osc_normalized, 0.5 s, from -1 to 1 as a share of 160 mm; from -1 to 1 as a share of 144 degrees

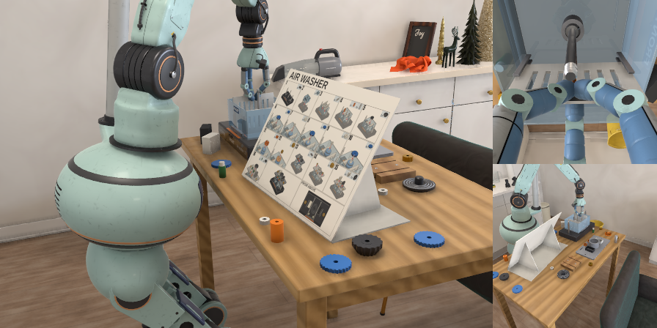R 317 309 147, 0 6 -100, -86 51 3, 1, tips 0 -7 146, 6 3 146, -10 5 147. Base. Camera -190 -1205 496, 28 90 -34, 95 -31 -4

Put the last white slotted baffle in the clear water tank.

[0.003, -0.004, -0.134, 0.001, 0.001, 0.000, 1.00, 0.000, 0.000, 0.000, 0.000, 0.000, 0.000, 0.000, 0.000, 0.000, 0.000, 0.000, 0.000]
